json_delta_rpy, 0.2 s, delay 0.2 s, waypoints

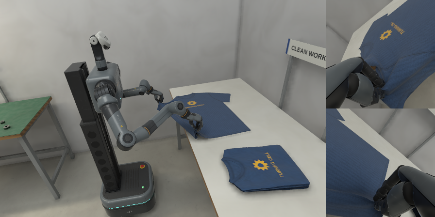R 592 -238 886, 8 0 -100, 100 2 8, 0, tips 15 38 123, 24 50 125, 6 51 124, -13 48 121. L 397 275 830, 2 1 -100, -98 -21 -2, 0, tips 13 -45 122, 24 -57 127, 6 -61 129, -13 -48 121. Base. Camera 338 -1242 1655, 5 86 -51, 99 -12 -11

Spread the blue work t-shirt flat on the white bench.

{"right": {"position": {"x": -2.2, "y": -1.5, "z": 1.9}, "rotation": {"roll": 0.5, "pitch": -0.1, "yaw": 0.0}, "thumb": {"thumb_x": 6.2, "thumb_y": 34.1, "thumb_z": -18.2}, "index": {"index_x": -2.0, "index_y": -20.8, "index_z": -10.8}, "middle": {"middle_x": 0.0, "middle_y": -9.5, "middle_z": -5.8}, "ring": {"ring_x": 0.0, "ring_y": 0.2, "ring_z": 0.4}}, "left": {"position": {"x": -14.4, "y": -3.2, "z": -0.3}, "rotation": {"roll": -0.4, "pitch": 1.3, "yaw": -0.2}, "grip": 0.01, "thumb": {"thumb_x": 8.1, "thumb_y": -28.8, "thumb_z": -16.2}, "index": {"index_x": -2.4, "index_y": 29.8, "index_z": -13.3}, "middle": {"middle_x": 0.0, "middle_y": 21.9, "middle_z": -10.5}, "ring": {"ring_x": -0.1, "ring_y": -0.8, "ring_z": 0.2}}, "base": {"forward": 0.5, "left": 0.0, "turn_left": 0.0}}
